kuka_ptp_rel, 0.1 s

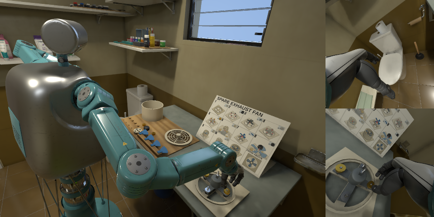R joints -36 65 43 87 70 -50 3, 357 -667 81, 0 0 -100, 93 -38 0, 28, tips 15 25 124, 24 68 125, 6 68 125. L joints 28 112 -45 136 45 -49 86, 365 446 157, 0 0 -100, -91 -42 0, 96, tips 15 12 123, 21 -106 124, 4 -106 125. Torso joints 318. Base. Camera -194 -767 627, 69 59 -42, 66 -75 4

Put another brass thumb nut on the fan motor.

R: PTP_REL {A1 0.48, A2 -0.01, A3 -1.24, A4 -0.55, A5 0.00, A6 0.90, A7 -0.13}
R: GRIP(27.7)
